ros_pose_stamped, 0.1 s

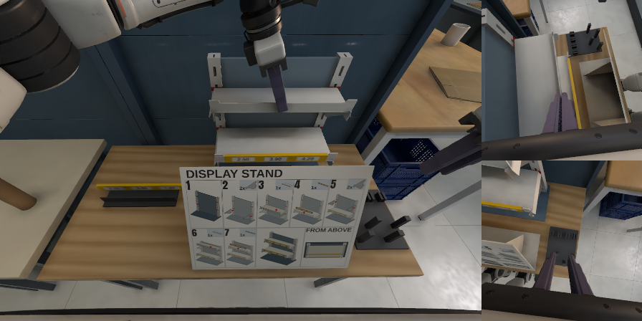R 381 -404 279, 18 0 -98, 1 -100 0, 28. L 545 -102 316, 2 -34 -94, -100 0 -2, 3. Base. Head 0 51. Camera 146 0 592, 63 0 -78, 0 -100 0
right_pose: {position: {x: 0.3811, y: -0.4040, z: 0.2791}, orientation: {x: -0.996, y: -0.005, z: -0.089, w: 0.001}}
right_gripper: {position: 0.0276}
left_pose: {position: {x: 0.5452, y: -0.1018, z: 0.3157}, orientation: {x: 0.697, y: -0.696, z: 0.129, w: 0.118}}
left_gripper: {position: 0.0026}
base: {forward: 0.0000, left: 0.0000, turn_left: 0.000}
head: {pan: -0.002, tilt: 0.889}

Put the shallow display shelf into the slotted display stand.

left_pose: {position: {x: 0.5462, y: -0.1019, z: 0.3157}, orientation: {x: 0.697, y: -0.696, z: 0.129, w: 0.118}}
left_gripper: {position: 0.0276}
head: {pan: -0.004, tilt: 0.888}
